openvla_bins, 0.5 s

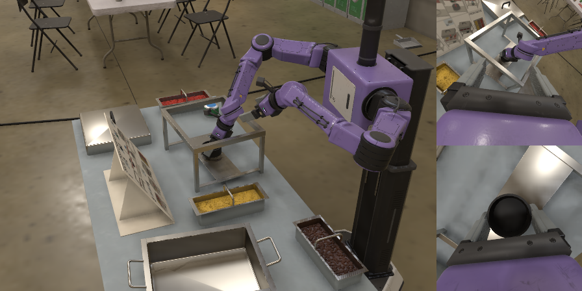R -27 7 1944, -39 69 60, 34 -50 80, 83. L 117 -126 1633, -58 17 80, 59 -60 55, 94. Base. Camera 1092, -2 -85 -52

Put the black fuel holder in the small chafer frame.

128 131 130 128 128 128 187 128 128 128 128 128 128 255 128 128 128
